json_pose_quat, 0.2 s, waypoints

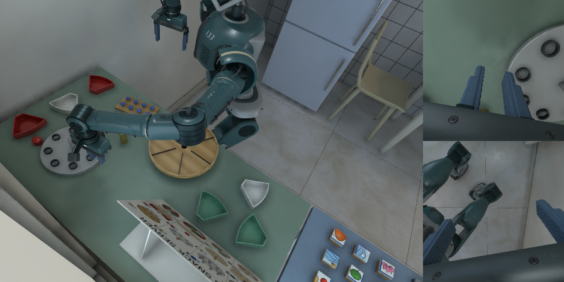R 262 -38 241, 0 2 -100, 90 -44 -1, 110. L 502 427 84, 1 -1 -100, 87 -50 1, 25. Base. Camera 266 925 870, -16 -58 -79, -99 8 14
{"right": {"position": [0.262, -0.038, 0.241], "rotation": [0.007, -0.850, -0.527, -0.005], "gripper": 0.110}, "left": {"position": [0.502, 0.427, 0.084], "rotation": [0.005, 0.866, 0.500, 0.000], "gripper": 0.025}, "base": [0.000, 0.000, 0.000]}

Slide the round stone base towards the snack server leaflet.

{"left": {"position": [0.546, 0.394, 0.093], "rotation": [0.005, 0.869, 0.494, 0.000], "gripper": 0.035}}
